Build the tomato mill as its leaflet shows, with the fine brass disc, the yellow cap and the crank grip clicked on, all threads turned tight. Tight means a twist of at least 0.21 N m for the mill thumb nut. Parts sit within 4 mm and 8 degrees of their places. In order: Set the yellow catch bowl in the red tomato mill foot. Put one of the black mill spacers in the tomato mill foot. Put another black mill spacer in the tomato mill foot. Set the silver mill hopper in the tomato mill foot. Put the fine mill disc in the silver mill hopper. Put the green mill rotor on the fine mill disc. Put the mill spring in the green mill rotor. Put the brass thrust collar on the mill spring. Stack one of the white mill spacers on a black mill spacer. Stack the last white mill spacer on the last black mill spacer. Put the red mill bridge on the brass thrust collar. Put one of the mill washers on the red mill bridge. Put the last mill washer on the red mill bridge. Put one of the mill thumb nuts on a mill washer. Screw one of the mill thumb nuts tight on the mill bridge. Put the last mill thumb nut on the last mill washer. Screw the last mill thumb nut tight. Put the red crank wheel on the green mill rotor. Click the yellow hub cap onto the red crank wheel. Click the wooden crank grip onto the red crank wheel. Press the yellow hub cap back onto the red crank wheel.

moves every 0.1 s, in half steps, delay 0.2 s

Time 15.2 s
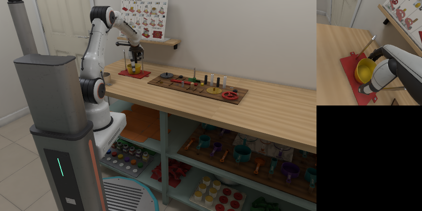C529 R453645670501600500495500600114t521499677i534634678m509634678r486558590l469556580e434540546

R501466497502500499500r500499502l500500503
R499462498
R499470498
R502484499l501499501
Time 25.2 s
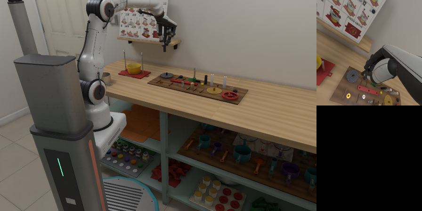C529 R507595641501600500560500580006t521552676i534579678m509580677r485561579l469559572e438529524

R398496547
R399500545
R407504541
R419508534
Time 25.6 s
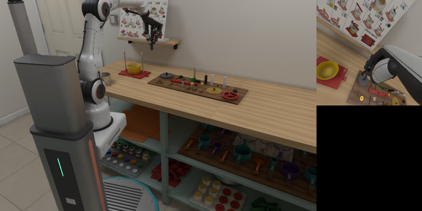C529 R486594652501600500560500580006t521552676i534579678m509580677r485561579l469559572e433529526

R440512523
R464512513
R486504504
hold
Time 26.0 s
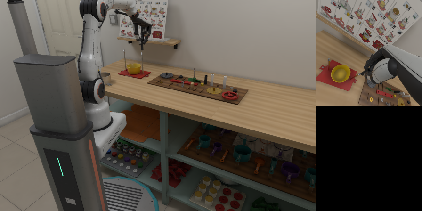C529 R470597659501600500560500580006t521552676i534579678m509580677r485561579l469559572e429530530

hold
hold
hold
hold
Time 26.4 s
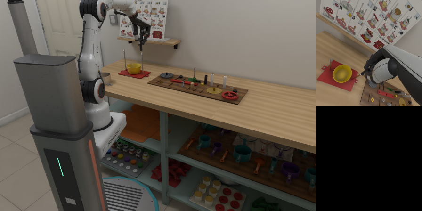C529 R469597659500600500560500580006t521552676i534579678m509580677r485561579l469559572e428530530

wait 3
R503500497
hold
R503498497500502500500
hold
R499498498
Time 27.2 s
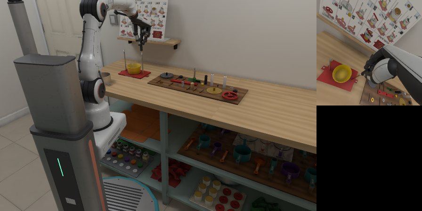C529 R470597659500600500560500580006t521552676i534579678m509580677r485561579l469559572e429530530

hold
R499500498
R498502496502500499500
R498504496504500498500
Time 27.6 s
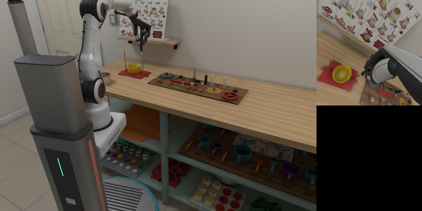C529 R470597659500600500560500580006t521552676i534579678m509580677r485561579l469559572e428530530

R500504496504500498500
R501504497
R501508497502500499500
R499508498
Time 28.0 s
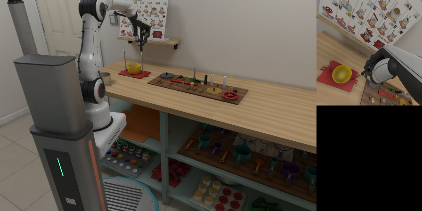C529 R470598659501600502560498580006t521552676i534579678m509580677r485561579l469559572e428529529

R499506498
R501504497
hold
hold
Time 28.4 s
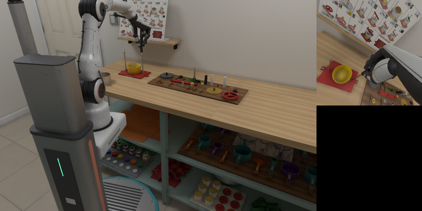C529 R469600659502600502560497580006t521552676i534579678m509580677r485561579l469559572e428529529

Rt504512496i498492497
R499500498
R499518498
R501538497
R501556497498500501500
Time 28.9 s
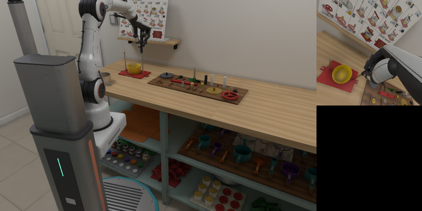C529 R470601659501600502560497580006t522552676i534579678m509580677r485561579l469559572e428529529

R501566497497500503500
R502570499495500504500
R501568497495500504500
R499568498497500503500
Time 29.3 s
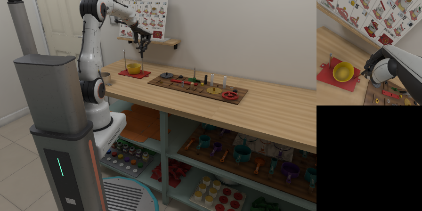C529 R470612659500600501560499580006t522552676i534579678m509580677r485561579l469559572e429530531

R499568498497500503500
R499570498495500504500
R501568497
R501560497498500501500
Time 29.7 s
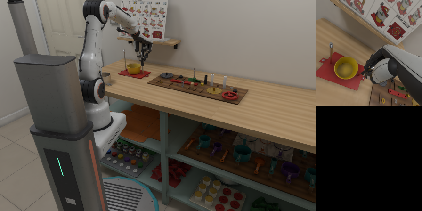C529 R470627659498600497560503580006t522552676i534579678m509580677r485561579l469559572e430533536

R499544498
R499522498
hold
hold
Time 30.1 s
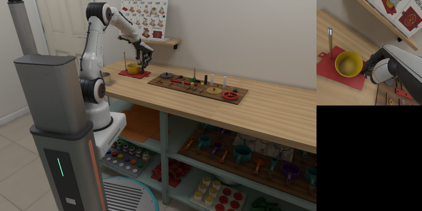C529 R470640659496600495560506580006t522552676i534579678m509580677r485561579l469559572e432536541

hold
Rt502506499i499496499m500498500
Rt500499500i500499500m500499500
Ri500501500m500501500
Rt500499500i500502500m500502500
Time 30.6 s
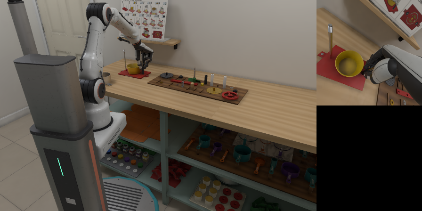C529 R470641659497600496560506580007t522551676i534579678m509580678r485561579l469559572e432536541

Rt500499500i500503500m500503500
Rt500497500i500503500m500503500
Rt500494500i500508500m500507500r500498505l501498504
Rt500496500m500505500l500498504
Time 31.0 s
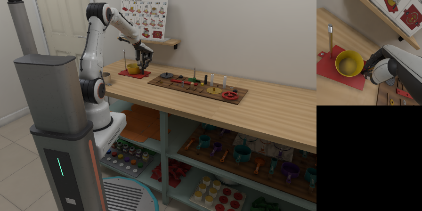C529 R470641659496600495560506580012t522549676i534582678m509583678r485561579l469559572e432536541

Ri500505500r500498510l501497508
Rm500501500r500499507l500499505
Rr500500505l501499503
Rr500500503l501500502
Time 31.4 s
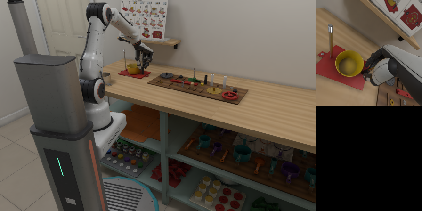C529 R470641659496600495560506580022t522545676i534589678m509588678r486558587l469556579e432536541

R501486497r500500503l501500502
R499466498l501500502
R501450497r500499502l500500503
R505444496r500499502
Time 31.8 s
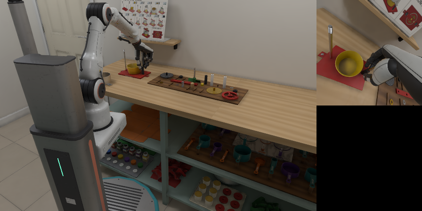C529 R470640659496600495560506580023t522545676i534589678m509589678r486558592l469556582e432536541

R521446489l501500502
R545452477
R568458467
R582466459
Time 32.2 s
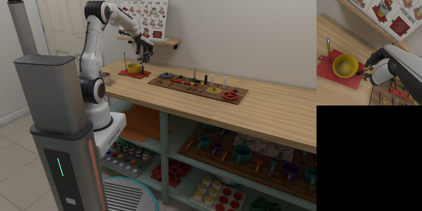C529 R473629658497600496560506580023t522545676i534589678m509589678r486557594l470556584e431534537

R587472455502500499500
R591478453
R593482452
R593486454502500499500
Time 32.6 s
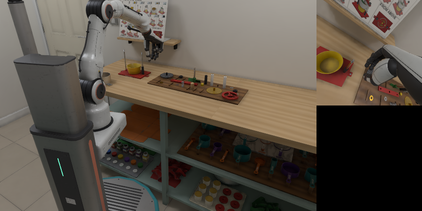C529 R490622649497600496560505580023t522545676i534589678m509589678r486557594l470556585e435532532

R591486453
R593490452501500497500
R593494452
R593496452501500497500
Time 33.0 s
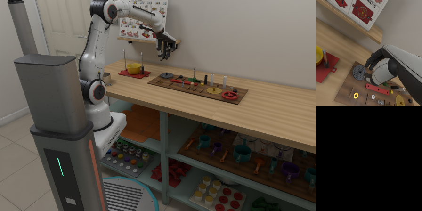C529 R510619639497600497560504580023t522545676i534589678m509589678r486557594l470556585e441531528

R590496451
R590498451501500497500
R593502452
R591506453501500497500
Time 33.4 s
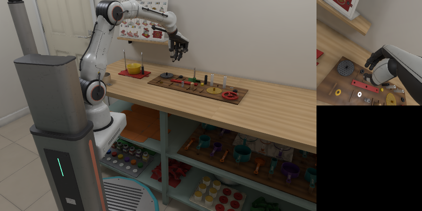C529 R530619629498600498559503580023t522545676i534589678m509589678r486557594l470556585e447533527

R592508450
R590510451
R590516451501500497500
R586522453
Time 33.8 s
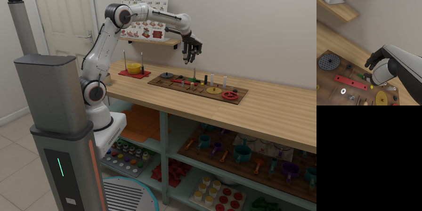C529 R550620619499600498559502581023t522545676i534589678m509589678r486557594l470556585e456537526

R583530454501500497500
R574538460
R558544467501500497500
R531542480
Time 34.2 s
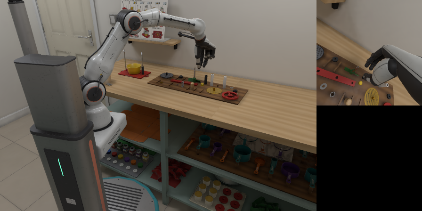C529 R569626610499600498559502581023t522545676i534589678m509589678r486557594l470556585e468543526

R511530491
R499512498501500497500
R497500499
hold
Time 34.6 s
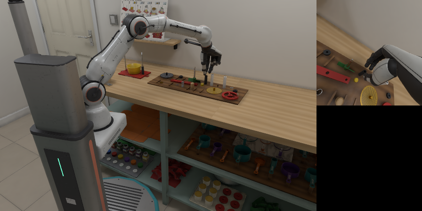C529 R576634606500600499558501581023t522545676i534589678m509589678r486557594l470556585e474548527

hold
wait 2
R494496500
hold
hold
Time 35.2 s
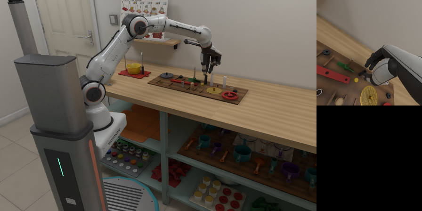C529 R576635606500600499559501581023t522545676i534589678m509589678r486557594l470556585e474548527

hold
R496512500
R496526500502498499500
R496534500
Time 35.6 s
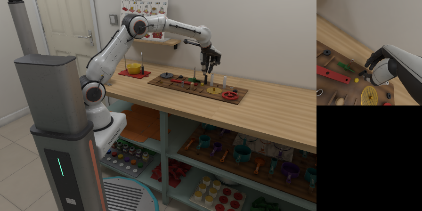C529 R576634606500600499559501581023t522545676i534589678m509589678r486557594l470556585e474548527

R497528497
R497514499
R499502498
R499496498500500500500
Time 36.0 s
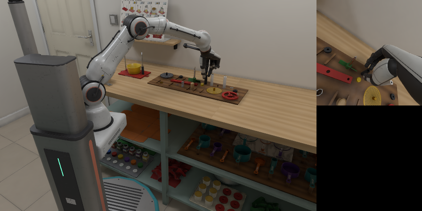C529 R575641607500600499558500582023t522545676i534589678m509589678r486557594l470556585e475549527

hold
hold
Rt500502500i499496500m500497500
Rt500504500i499494500m500495500
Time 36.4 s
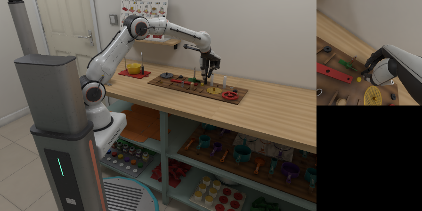C529 R575642607500600499558500582023t522545676i534589678m509589678r486557594l470556585e475549527

Ri500493499m500495500
Rt499504500i500493499m500495500
Rt499504500i500494500m500495500
Rm500495500
